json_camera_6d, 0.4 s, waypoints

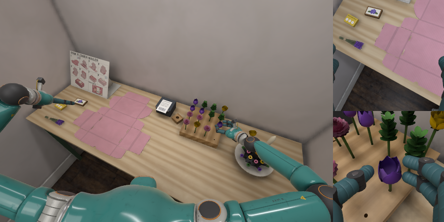R 327 84 913, -30 -30 91, 93 -29 21, 36, tips 0 -27 146, 12 26 147, -12 25 146. L -529 -49 723, -16 2 99, 98 15 16, 126, tips 0 75 145, 12 -74 147, -12 -74 147. Base. Camera 898, -2 -64 -76
{"right": {"position": [0.327, 0.084, 0.913], "rotation": [-0.197, -0.912, -0.361, 0.935, -0.286, 0.211], "gripper": 0.036, "thumb": [0.000, -0.027, 0.146], "index": [0.012, 0.026, 0.147], "middle": [-0.012, 0.025, 0.146]}, "left": {"position": [-0.529, -0.049, 0.723], "rotation": [0.141, -0.989, 0.045, 0.977, 0.147, 0.157], "gripper": 0.126, "thumb": [0.000, 0.075, 0.145], "index": [0.012, -0.074, 0.147], "middle": [-0.012, -0.074, 0.147]}, "base": [0.000, 0.000, 0.000]}

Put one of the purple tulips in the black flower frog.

{"right": {"position": [0.326, 0.086, 0.919], "rotation": [-0.198, -0.911, -0.362, 0.935, -0.286, 0.210], "gripper": 0.036, "thumb": [0.000, -0.027, 0.146], "index": [0.012, 0.026, 0.147], "middle": [-0.012, 0.026, 0.146]}, "left": {"position": [-0.529, -0.048, 0.722], "rotation": [0.141, -0.989, 0.045, 0.977, 0.146, 0.157], "gripper": 0.126, "thumb": [0.000, 0.075, 0.145], "index": [0.012, -0.074, 0.147], "middle": [-0.012, -0.074, 0.147]}, "base": [0.000, 0.000, 0.000]}
